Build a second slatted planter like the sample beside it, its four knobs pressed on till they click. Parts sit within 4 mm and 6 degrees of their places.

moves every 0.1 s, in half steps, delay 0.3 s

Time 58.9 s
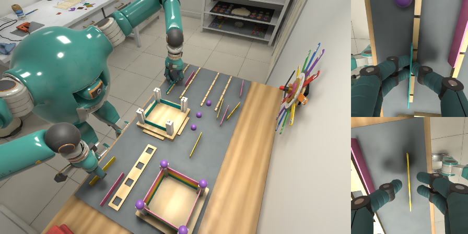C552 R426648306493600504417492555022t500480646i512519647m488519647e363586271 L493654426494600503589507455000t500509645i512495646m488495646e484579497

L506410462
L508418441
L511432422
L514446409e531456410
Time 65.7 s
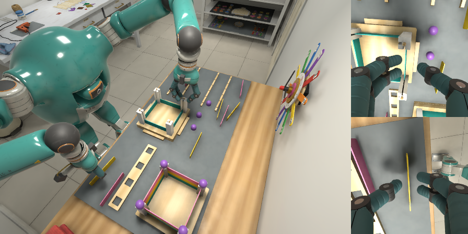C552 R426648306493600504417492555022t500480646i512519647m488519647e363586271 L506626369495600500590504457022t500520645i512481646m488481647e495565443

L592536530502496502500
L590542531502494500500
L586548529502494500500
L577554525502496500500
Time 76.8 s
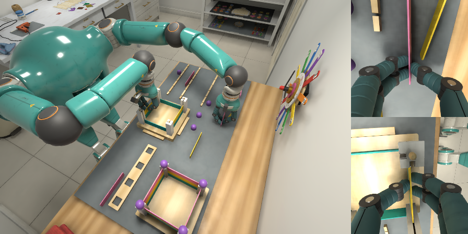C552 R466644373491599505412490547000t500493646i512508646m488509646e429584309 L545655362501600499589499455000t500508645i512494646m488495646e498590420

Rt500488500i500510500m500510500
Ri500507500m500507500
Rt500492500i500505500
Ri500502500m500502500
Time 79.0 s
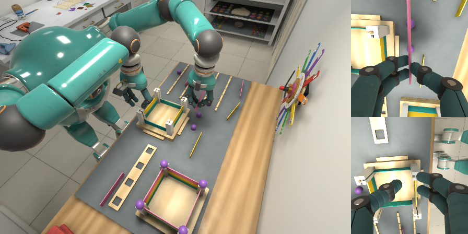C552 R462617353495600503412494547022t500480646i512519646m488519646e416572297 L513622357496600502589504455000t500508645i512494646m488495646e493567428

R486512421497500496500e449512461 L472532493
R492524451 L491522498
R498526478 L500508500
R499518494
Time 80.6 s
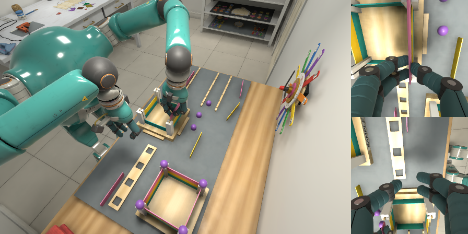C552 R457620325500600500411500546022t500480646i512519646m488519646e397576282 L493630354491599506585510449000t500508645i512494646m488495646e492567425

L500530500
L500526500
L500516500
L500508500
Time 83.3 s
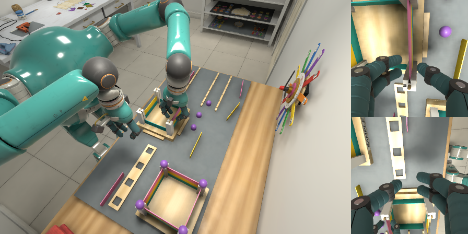C552 R457620325500600500411500546022t500480646i512519646m488519646e397576282 L494634354491599505585510448022t500520645i512481646m488481647e493569425

R602514512497500496500 L600494539494506489500
R609520514497500495500e571508557 L602510540494506491500
R609526512e568512562 L602520540494506491500
R607532513499498494500e565514566 L600524541494506489500
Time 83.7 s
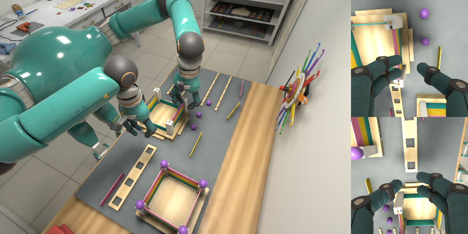C552 R471621327501600499411502546022t500480646i512519646m488519646e406577287 L507624359497600502584504445022t500520645i512481646m488481647e493566431

R603544514499498494500 L600530541494506489500
R600552512496500493500 L600536539492506489500
R586564509496500493500 L597538537492504489500
R567576507497500495500 L593542536492504489500
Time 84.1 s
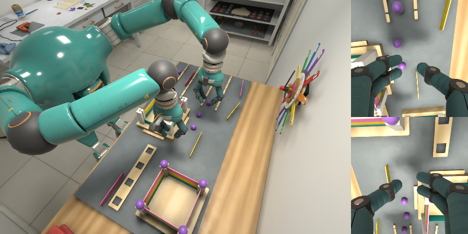C552 R494627329504600498411504545022t500480646i512519646m488519646e422579301 L530628367504600497581495441022t500520645i512481646m488481647e497570437

R542574504499500494500 L589550535492506489500
R519560502 L580556531494506489500
R506536499 L558554523494504491500
R502516500 L529546510
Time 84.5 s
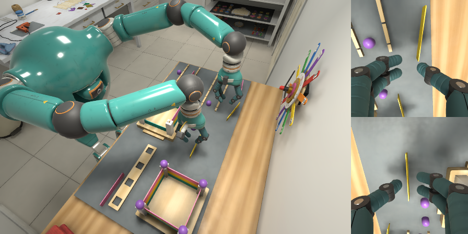C552 R511642331507600496411508545022t500480646i512519646m488519646e433588315 L551637375511599491578486439022t500520645i512481646m488481647e500577441

L511532504497502496500
L502514500
hold
hold
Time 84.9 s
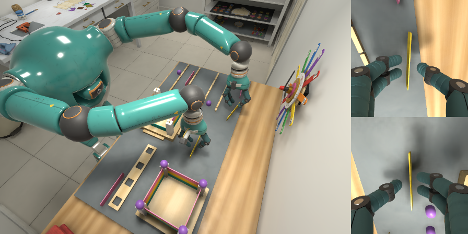C552 R512649331509600496411510545022t500480646i512519646m488519646e435593316 L561648379515598487575481437022t500520645i512481646m488481647e502585441

R498510500t500505500i500495500m500496500
R498522500500502500500
R500528498t500505500m500496500
R502526498t500505500i500495500m500496500
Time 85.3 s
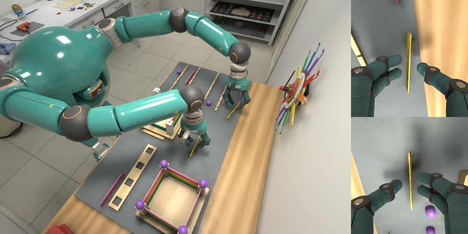C552 R512649331509600496411510545022t500480646i512519646m488519646e434593316 L562649379515598487575480437022t500520645i512481646m488481647e502586442

R502520500t500505500i500495500m500496500
R500512500t500505500i500495500m500496500
R500506500t500505500i500495500m500496500
Rt500505500i500495500m500496500
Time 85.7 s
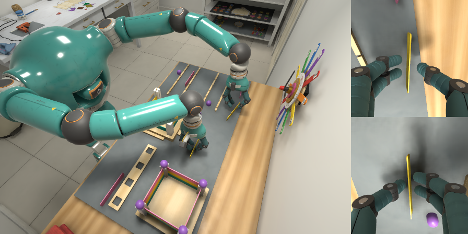C552 R512654330509600496412510546010t500486646i512513647m488514646e434596315 L562649379516598487575480437022t500520645i512481646m488481647e502586442

Rt500505500i500495500m500496500
Rt500501500i500500499m500495500
Rt500500499i500500499m500495500
R500498500t500505497i500495498m500498499
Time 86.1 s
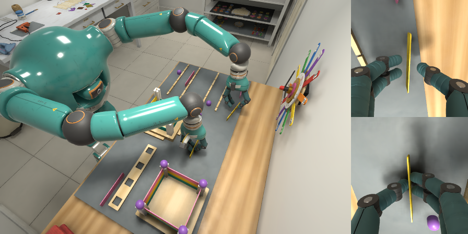C552 R512655330509600496412510546000t500492646i512508647m488510646e435597315 L562649379516598487575480437022t500520645i512481646m488481647e502586442

R500486500t500512495i500491497m500495497
R500470500t500518492i500487495m500491495e501476504
R500450500t500517491i500487494m500489494
R500434500t500516492m500488494
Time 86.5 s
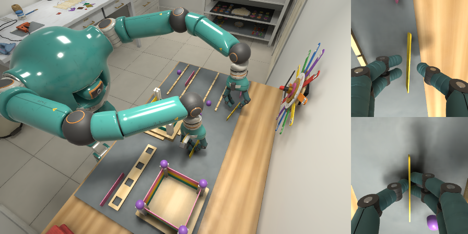C552 R512655330509600496412510546000t500492646i512508646m488508647e435597315 L562649379515598487575480437022t500520645i512481646m488481647e502586442

R500420500i500486494 L500502500
R500412500498502500500
R498420502498510502500
R495436505500520502500
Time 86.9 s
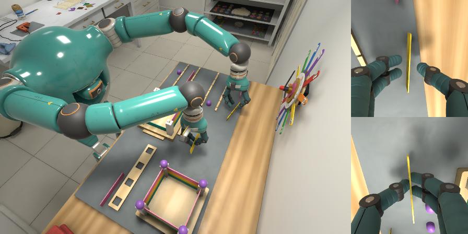C552 R512643330509600496412510546000t500494645i512507647m488508646e434591316 L562649379515598487575480437022t500520645i512481646m488481647e502586442

R489450506503530504500
R484456509503536504500
R477464515503536504500
R469468519503536504500e487476486
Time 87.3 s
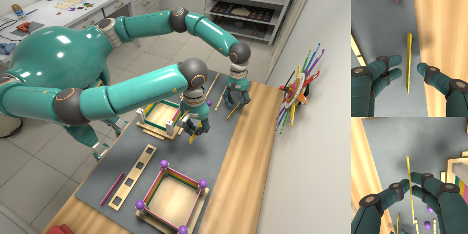C552 R511627331507600495417509555000t500494645i512507647m488508646e435583321 L562649379515598487575480437022t500520645i512481646m488481647e502586442

R465476519503538504500e481476479
R462482522503538504500
R460488523503536504500
R460490523504536501500
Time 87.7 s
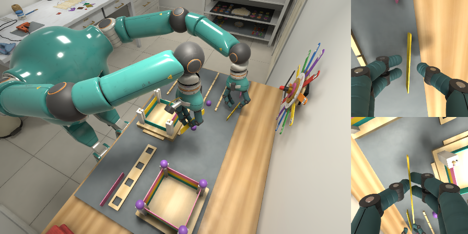C552 R506619334504600496435506576000t500494645i512507647m488508646e433578321 L562649379515598487575480437022t500520645i512481646m488481647e502586442

R458494523504538501500
R458498525505538503500
R458500525505536503500
R458502525504536501500
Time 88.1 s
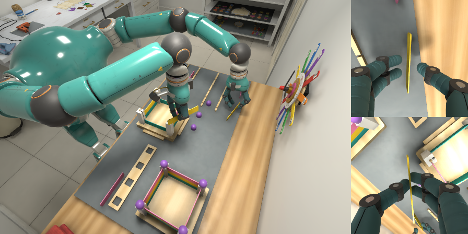C552 R497617340502600497458503591000t500494645i512507647m488508646e429574315 L562649379515598487575480437022t500520645i512481646m488481647e502586442

R458504525504538501500e478492474
R458506525506538501500e481490475 Le497492495
R458508523506538501500
R460512523504536501500
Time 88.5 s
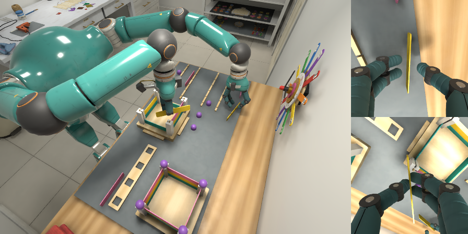C552 R488617345500600500484500599000t500494645i512507647m488508646e426574309 L562649379515598487575480437022t500520645i512481646m488481647e502586442

R460516523504536501500
R462518522504538499500
R464522522506538499500
R467528519506536499500t500514493i500485493
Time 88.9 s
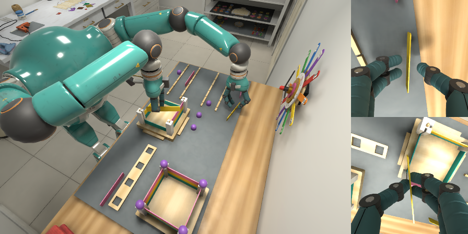C552 R479619351501600503512497599000t500494645i512507647m488508646e422572304 L562649378516598487575479437022t500520645i512481646m488481647e502585442

R476532513504530499500e489502486
R487530507502522500500
R495518503502512502500
hold
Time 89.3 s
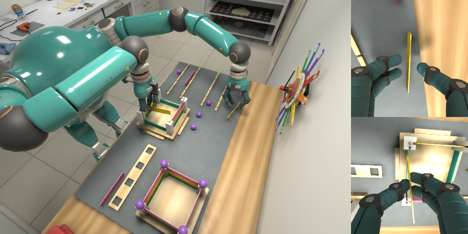C552 R472624355503600506538493592000t500494645i512507647m488508646e418573300 L562649379516598487575480437022t500520645i512481646m488481647e502585442

R500500500500500500500
R500500500
R500502500 L500502500t500497500i500504500m500504500
R500510498500504500500 L502510502500498500500t500496500m500505500
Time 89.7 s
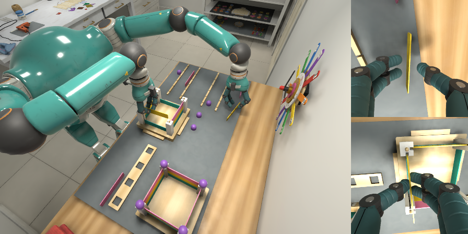C552 R471627356503600507545492589000t500494645i512507647m488508646e417574298 L562649379516598487575480437022t500520645i512481646m488481647e502585442

R500516498498508500500 L504520501t500496500i500504500m500505500
R500516500498506500500 L506524499t500496500i500504500m500505500
R500514500 L505522497t500496500i500504500m500505500
R500514500 L504518497t500496500i500504500m500505500
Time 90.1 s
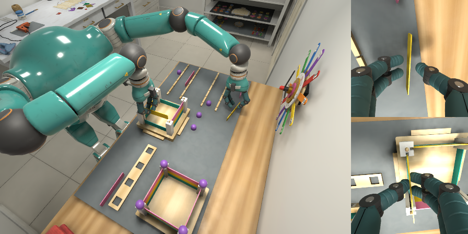C552 R471629356504600507547493588000t500494645i512507647m488508646e417574298 L562650379516598487575480437016t500517645i512484646m488484647e502585442

R500516500 L502512498t500496500i500505500m500505500
R500528500 Lt500496500i500505500m500505500
R500540500 L500502500t500496500i500505500m500505500
R500544500 Lt500496500i500505500m500504500
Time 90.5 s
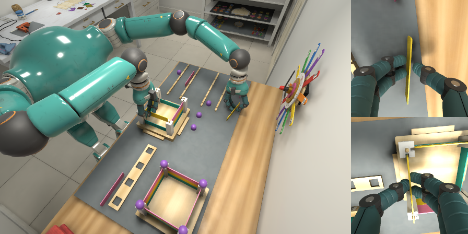C552 R471632356504600506549493587000t500494645i512507647m488508646e418576298 L563655378516598487575480437007t500513645i512488646m488490647e502588440

R500544500 Lt500500501i500502500m500501500
R500532500e502510498 Lt500495497i500504498m500505497
R500520500 Lt500489494i500508496m500509495
R500508500 Lt500484491i500511494m500512494
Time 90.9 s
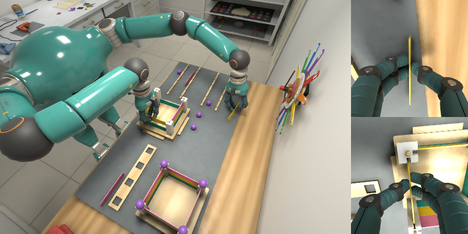C552 R471640356504600506549493587000t500494645i512507647m488508646e419580297 L563655378516598487575479437000t500509646i512492647m488494647e502588440

Lt500486493
Lt500486493
hold
Rt500511495i500488495m500491496 L500498500
